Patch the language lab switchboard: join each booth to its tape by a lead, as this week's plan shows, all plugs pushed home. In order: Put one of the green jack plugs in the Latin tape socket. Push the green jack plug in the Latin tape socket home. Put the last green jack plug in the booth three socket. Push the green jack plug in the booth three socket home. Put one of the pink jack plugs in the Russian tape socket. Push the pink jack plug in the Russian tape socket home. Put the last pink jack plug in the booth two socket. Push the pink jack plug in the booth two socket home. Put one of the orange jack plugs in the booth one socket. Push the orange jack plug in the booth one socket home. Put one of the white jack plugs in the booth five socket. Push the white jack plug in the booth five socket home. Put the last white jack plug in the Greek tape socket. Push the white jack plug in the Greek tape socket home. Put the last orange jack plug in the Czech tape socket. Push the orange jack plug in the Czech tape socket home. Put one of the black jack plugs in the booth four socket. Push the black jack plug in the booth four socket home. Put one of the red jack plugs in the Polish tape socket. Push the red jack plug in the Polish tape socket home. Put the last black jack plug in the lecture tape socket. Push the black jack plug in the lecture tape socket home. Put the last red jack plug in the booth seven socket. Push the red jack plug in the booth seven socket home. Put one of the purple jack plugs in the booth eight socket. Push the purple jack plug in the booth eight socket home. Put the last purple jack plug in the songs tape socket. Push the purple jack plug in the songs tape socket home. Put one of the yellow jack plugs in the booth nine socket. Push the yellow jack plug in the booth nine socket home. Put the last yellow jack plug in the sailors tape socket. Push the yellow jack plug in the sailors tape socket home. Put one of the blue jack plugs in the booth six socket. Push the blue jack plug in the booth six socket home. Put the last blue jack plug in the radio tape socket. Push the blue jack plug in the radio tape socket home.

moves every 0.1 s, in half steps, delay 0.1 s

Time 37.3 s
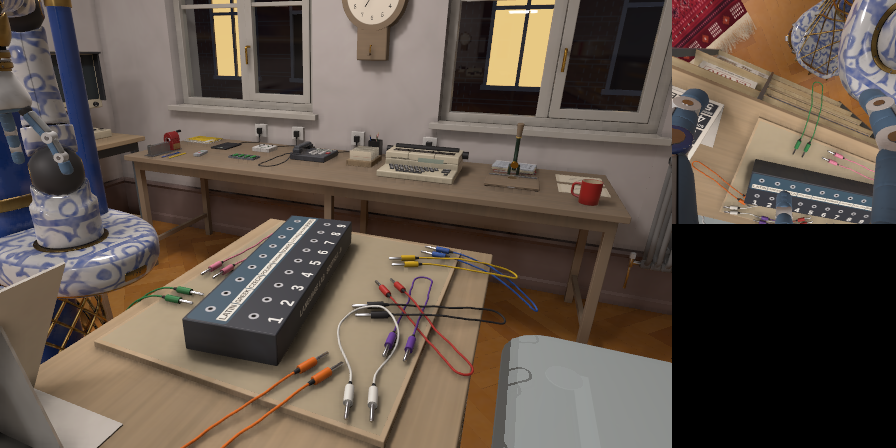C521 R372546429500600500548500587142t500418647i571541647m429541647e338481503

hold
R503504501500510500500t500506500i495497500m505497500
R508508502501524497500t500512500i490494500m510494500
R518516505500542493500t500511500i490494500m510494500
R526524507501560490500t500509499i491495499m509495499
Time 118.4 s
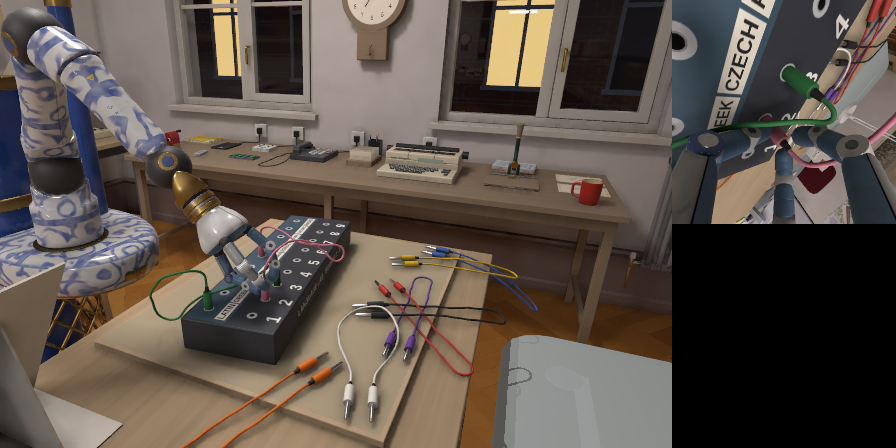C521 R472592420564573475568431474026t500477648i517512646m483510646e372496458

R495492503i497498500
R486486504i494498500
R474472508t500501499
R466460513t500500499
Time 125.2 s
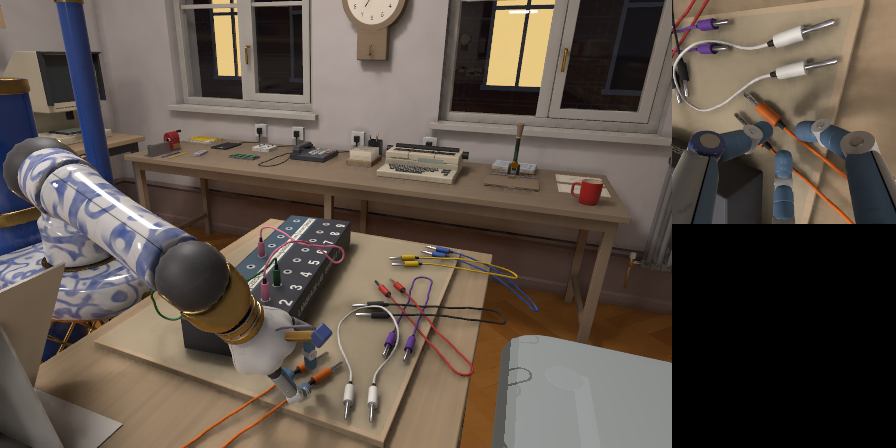C521 R491608379540583539439556443025t500479647i518510646m482510646e401541402

hold
hold
R509500511
R518504519500498500500
R522506522
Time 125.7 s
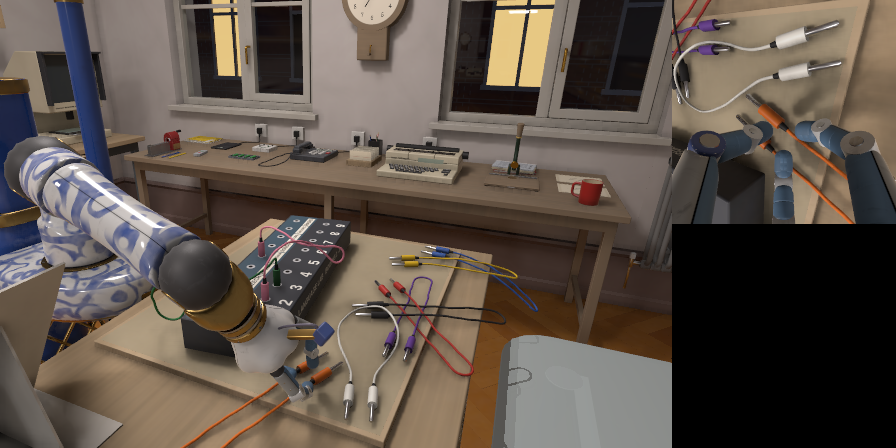C521 R493608381540583539440556443025t500479647i518510646m482510646e402541403

R520504520
R522504522499498498500
R520506520
R513512513
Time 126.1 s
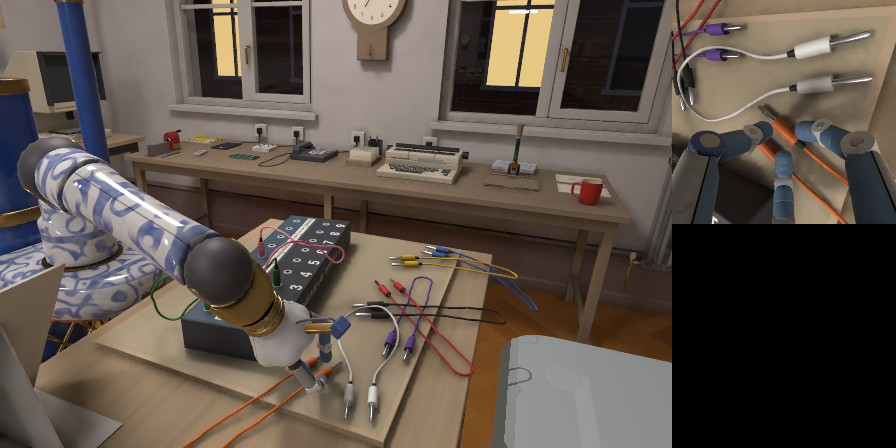C521 R497609385540583539441556442025t500479647i518510646m482510646e404541404

R503516505
R500514500
R500512500
Rm499501501
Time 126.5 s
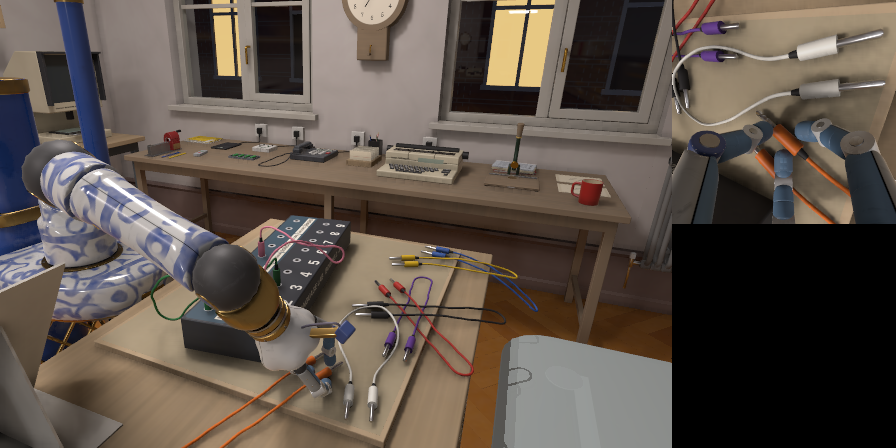C521 R498612386540583539441556442024t500479647i518510646m483509646e405542404

Ri500501501m499502501
hold
Ri500502501m498503501
Ri491496501m509496501
Ri485493495m515493494
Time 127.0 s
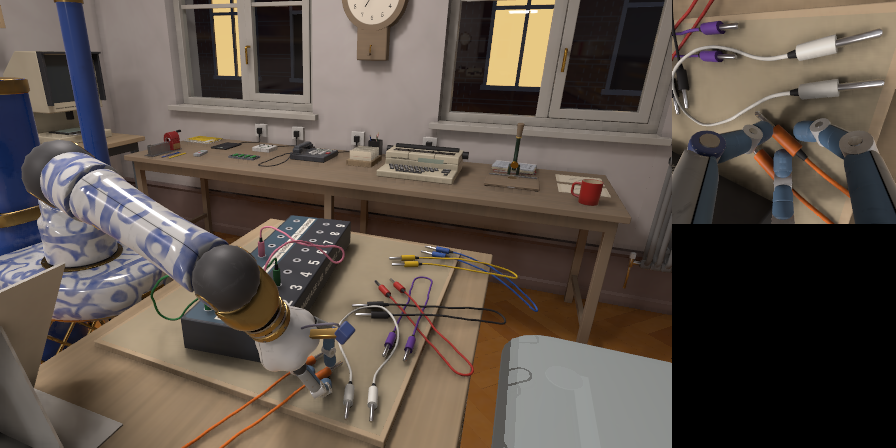C521 R498612386540583539441556442022t500479647i517508646m484508646e405542404

Ri487494495
Ri491499496m509498495
R500500500i492501497m509501497
hold
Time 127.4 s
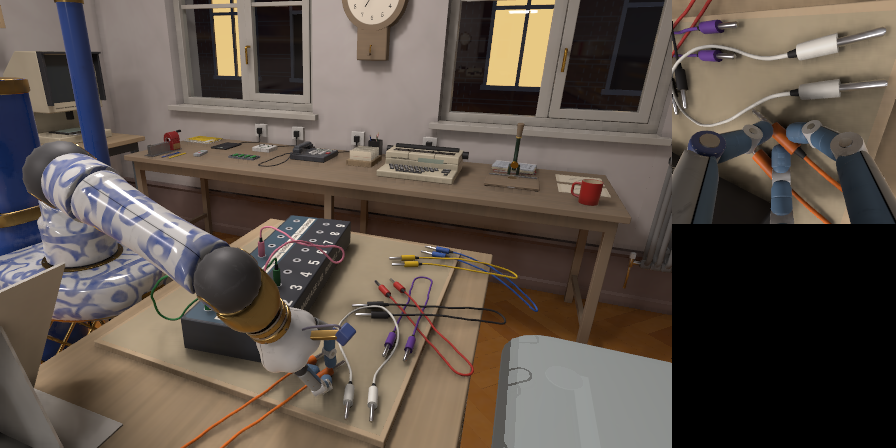C521 R498613386540583539441556442015t500479647i513504646m488504645e405542404

Rm508501497
hold
hold
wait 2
R499492498
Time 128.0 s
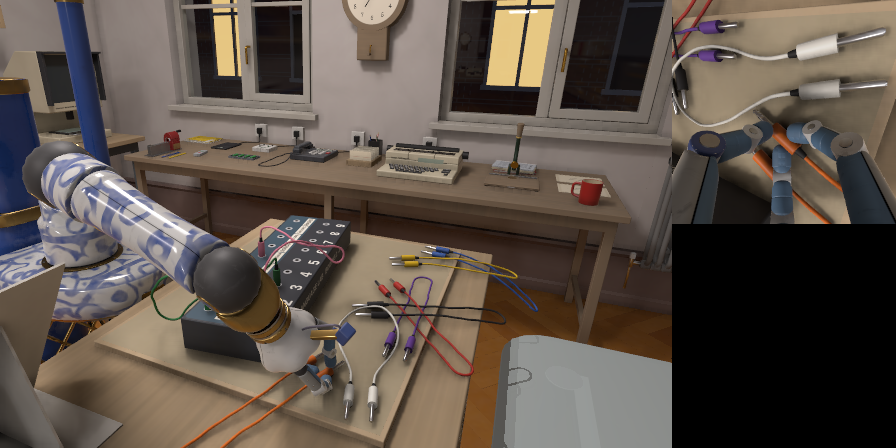C521 R498612386540583539441556442015t500479647i513504646m488504646e405542404

R500482500
R498468501497498499500
R496454505496496498500
R492436506489494495500
